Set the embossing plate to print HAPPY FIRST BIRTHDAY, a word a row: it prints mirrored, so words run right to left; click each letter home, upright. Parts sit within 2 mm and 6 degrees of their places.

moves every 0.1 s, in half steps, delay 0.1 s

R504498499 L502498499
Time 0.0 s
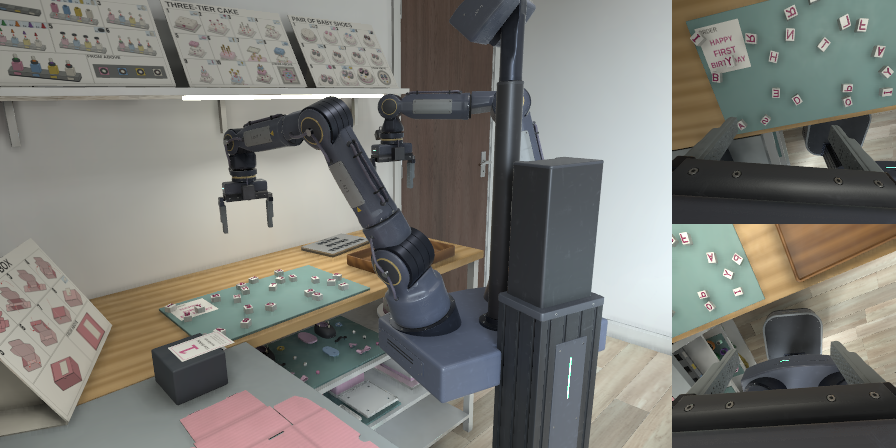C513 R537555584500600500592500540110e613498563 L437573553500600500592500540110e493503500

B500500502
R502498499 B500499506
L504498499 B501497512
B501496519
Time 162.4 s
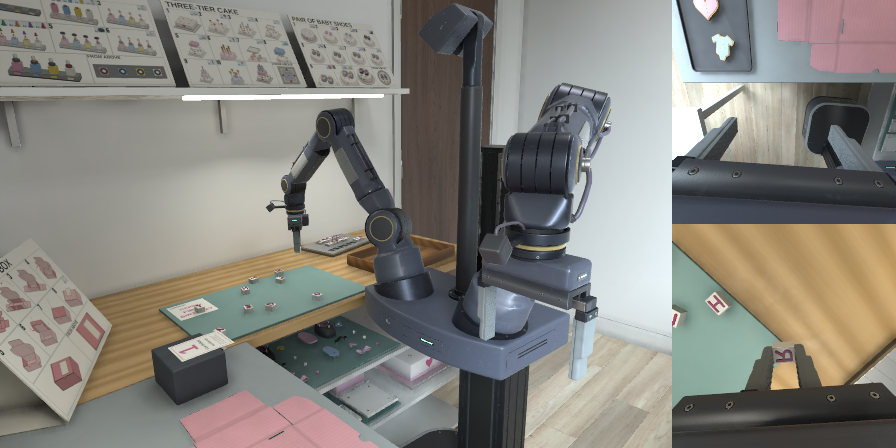C513 R464615650500600499494501600025e498508599 L554573379500600500443500582110e595503445

R575500591500464500500
R575500588500464500500
R575498588500466500500
R574498590503466500500
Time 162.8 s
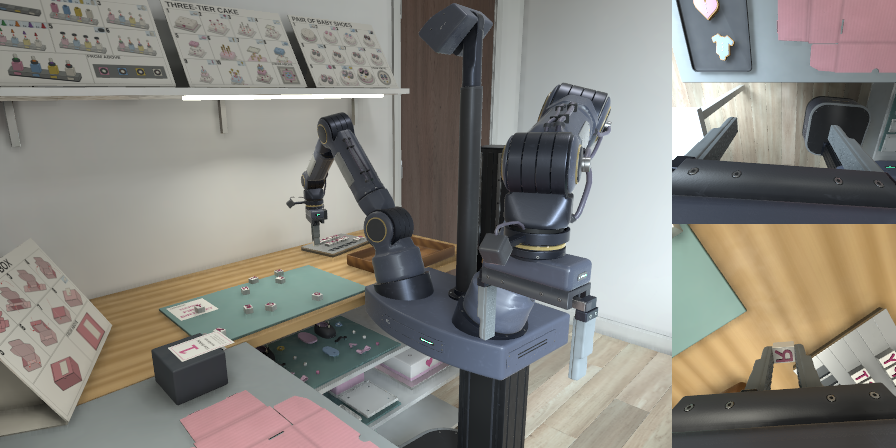C513 R480615669500600499469501595025e498513607 L554573379500600500443500582110e595503445

R574500590503466500500
R575500591500466500500
R575500591500466500500
R574504590500466500500
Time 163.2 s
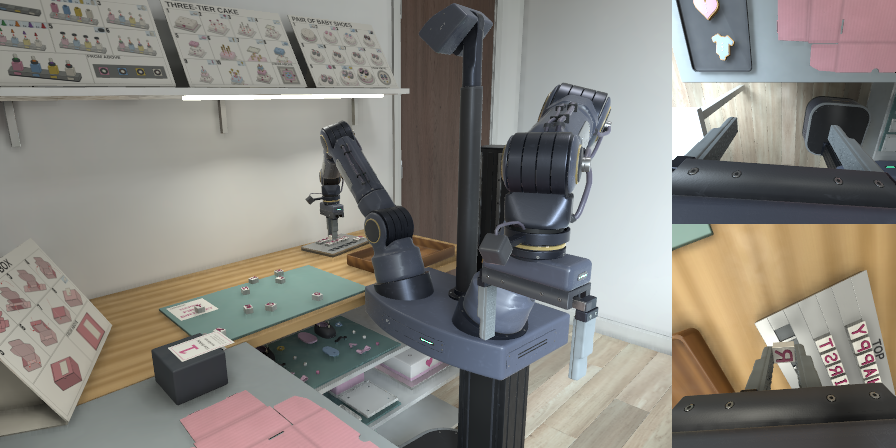C513 R495615687500600499447501585025e500520619 L554573379500600500443500582110e595503445

R575514588503464500500
R569526581503466500500
R556528565501472502500
R537522545500478500500
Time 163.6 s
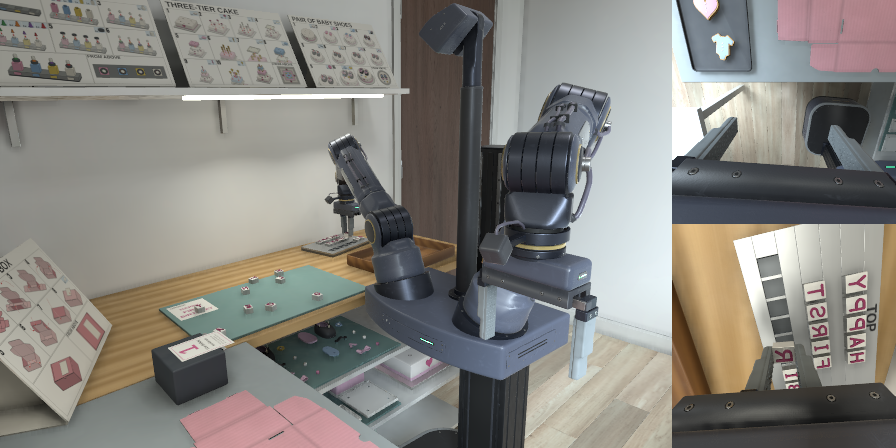C513 R508619703500600500430501571025e505529629 L554573379500600500443500582110e595503445

R518512522
R508504506502496499500
hold
hold
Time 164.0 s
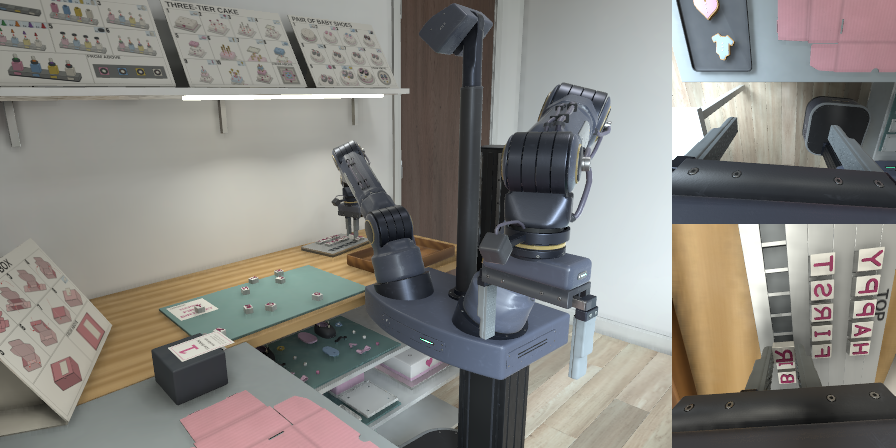C513 R511622707501600500425501566025e508534635 L554572379500600500443500582110e595503445

hold
hold
R499498498
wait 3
R500508500
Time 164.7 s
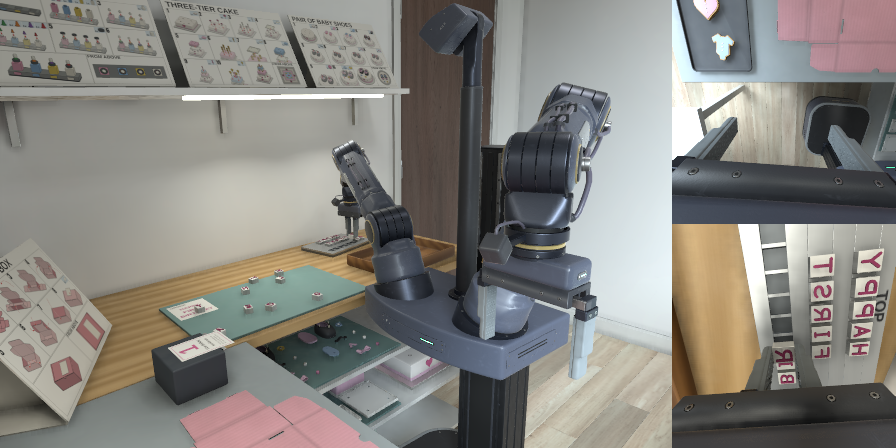C513 R511622707501600500425501566025e507534634 L554572379500600500443500582110e595503445

R500518500
R500520497
R502518499
R502516499
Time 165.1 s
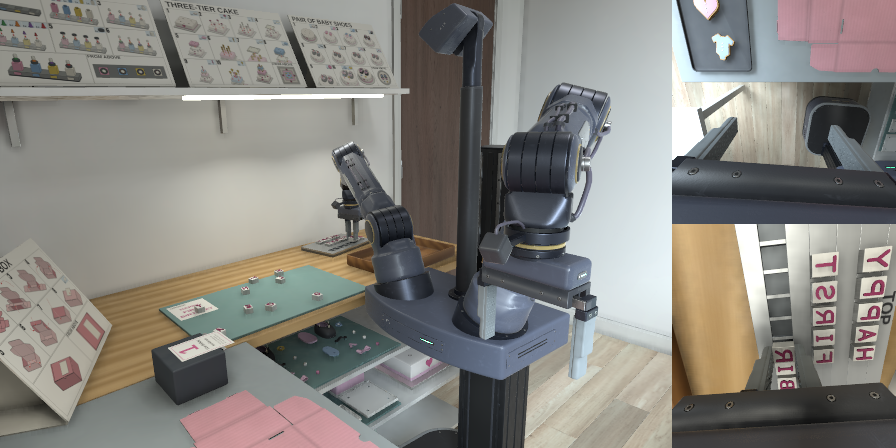C513 R511625707501600500425501566025e507536635 L554572379500600500443500582110e595503445

R500514500
R500508500
R500504500
hold
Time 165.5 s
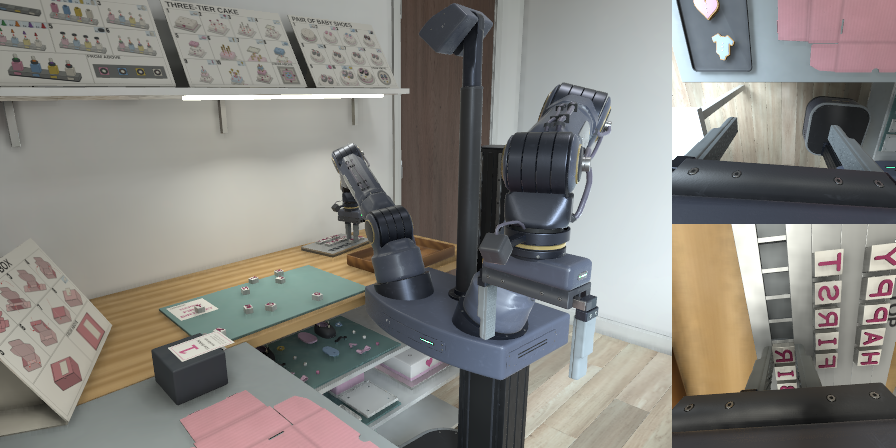C513 R511627707501600500425501566025e507537636 L554573379500600500443500582110e595503445

hold
R500508500
R500516500
R500520500
R500524500
hold
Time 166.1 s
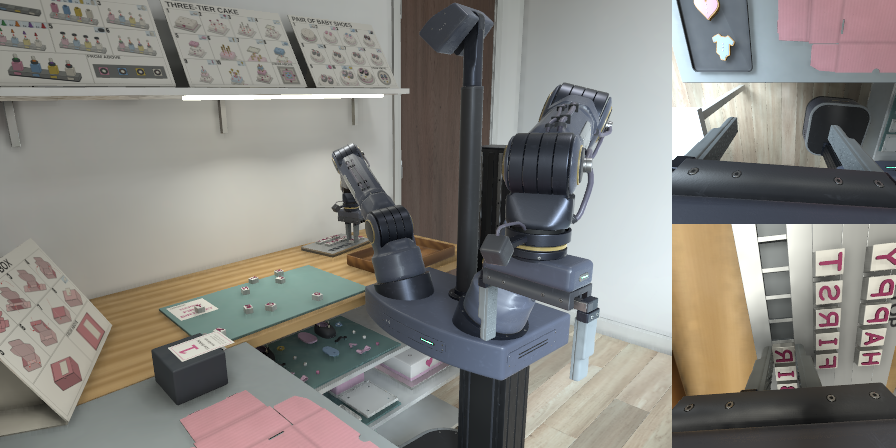C513 R511628707501600500425501566025e507537636 L554573379500600500443500582110e595503445

R500520500
R500508500
R500496500
R500494500
R500494500501498502500
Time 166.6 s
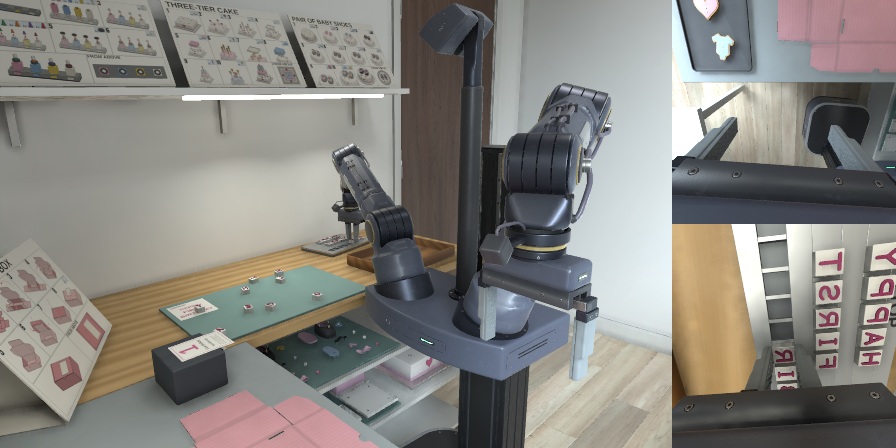C513 R511628707501600499425501566025e507537636 L554573379500600500443500582110e595504445

hold
hold
R500494500501500502511
hold
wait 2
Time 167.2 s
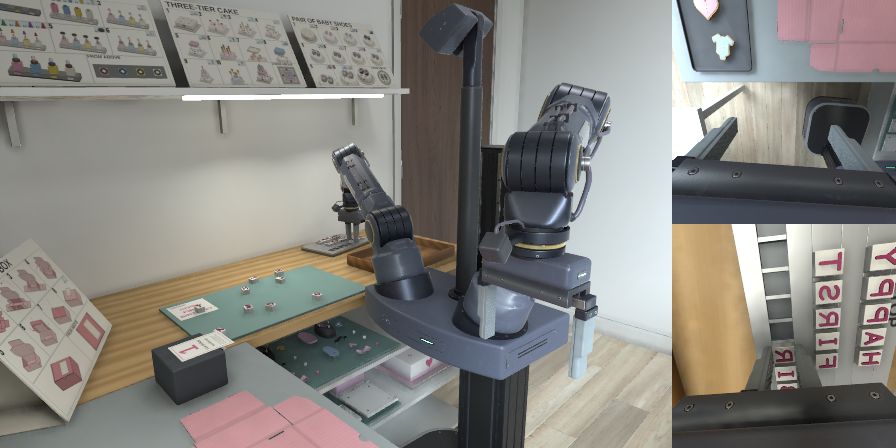C513 R511628707501600500425501566025e507537636 L554572379500600500443500582110e595503445

hold
hold
R502498499
R502478499
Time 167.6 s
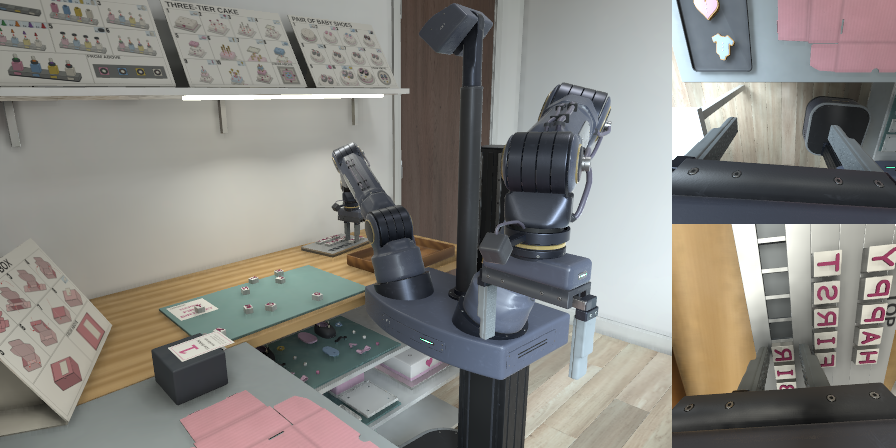C513 R511627707500600500425500566036e507536636 L554572379500600500443500582110e595503445

R498458494
R480444472500508500500
R457446447499520498500
R442466429499530498500
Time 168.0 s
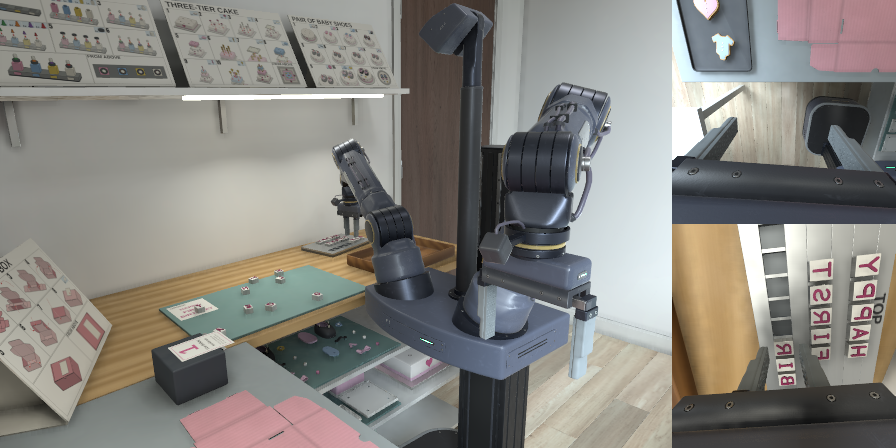C513 R509620705500600500426500567036e507531632 L554572379500600500443500582110e595503445

R433486418500536500500
R429498413500538500500
R428498412500538500500
R429500413498538501500
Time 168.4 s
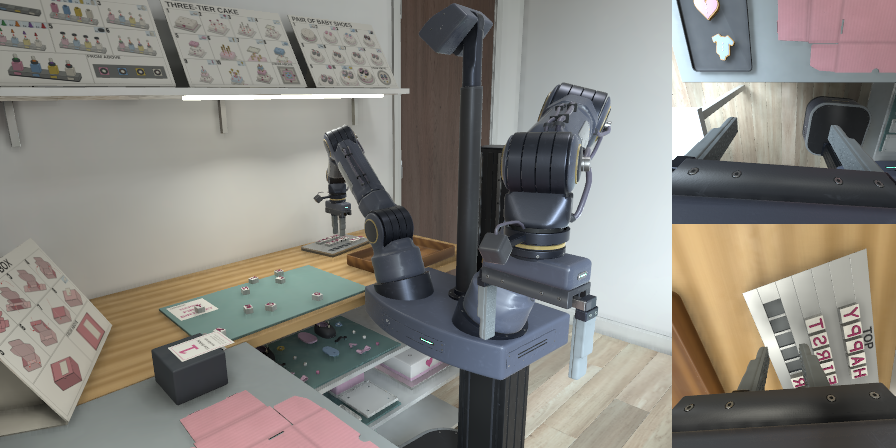C513 R494615687501600500447500585036e500518617 L554573379500600500443500582110e595503445

R428500412498540501500
R429500413498540501500
R429498413499538498500
R429498413499538498500
